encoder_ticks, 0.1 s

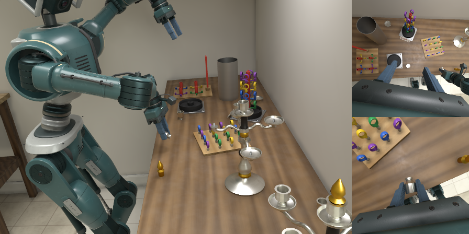R joints 81 19 -106 113 -119 81 114, 375 -29 869, 23 -5 -97, -24 -97 -1, 28. L joints 141 64 -115 117 -76 80 36, 437 262 1185, 41 -10 -91, -25 -97 0, 68. Torso joints 426. Base. Camera 516 -1130 1439, -8 91 -41, 99 4 -10
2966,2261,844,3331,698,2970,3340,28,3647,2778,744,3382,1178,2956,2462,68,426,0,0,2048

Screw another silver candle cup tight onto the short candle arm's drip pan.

2967,2291,876,3289,812,2937,3243,0,3647,2778,744,3383,1178,2955,2463,68,426,0,0,2048
